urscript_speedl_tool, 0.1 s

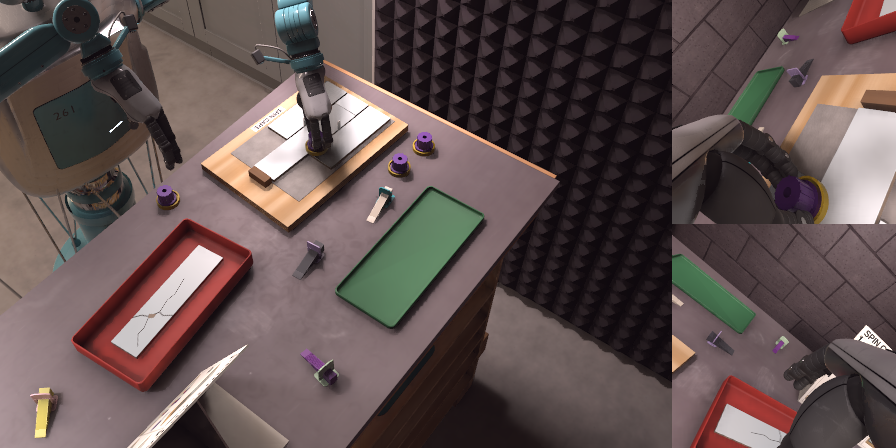R -333 881 872, 0 100 0, 69 0 -72, 96, tips 15 -12 123, 21 106 124, 4 106 125. L -77 1067 1061, 0 100 1, -39 -1 92, 32, tips 15 -23 124, 24 -70 125, 6 -70 125. Base. Camera 1130, -3 79 62, 100 3 0

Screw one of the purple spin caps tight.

speedl(in_tool([0.000, 0.000, 0.000, 0.00, 0.00, 0.00]), a=5) # right
rq_move(0) # right
set_thumb([0.000, 0.000, 0.000]) # right
set_index([0.000, 0.000, 0.000]) # right
set_middle([0.000, 0.000, 0.000]) # right
speedl(in_tool([0.000, 0.000, 0.000, 0.00, -0.01, -1.68]), a=5) # left
rq_move(172) # left
set_thumb([0.000, 0.000, 0.000]) # left
set_index([0.000, 0.000, 0.000]) # left
set_middle([0.000, 0.000, 0.000]) # left
set_base([0.000, 0.000, 0.00])
